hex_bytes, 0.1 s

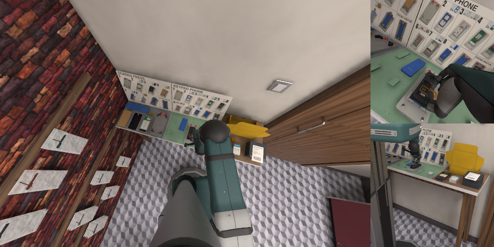R 51 946 260, -27 96 10, 24 -3 97, 3, tips 18 33 106, 18 59 108, 6 44 67. Base. Head 85 69. Camera 988, 0 93 36, 100 0 0

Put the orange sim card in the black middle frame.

800800800800800800FFF800800800800800800800800800800800800800800
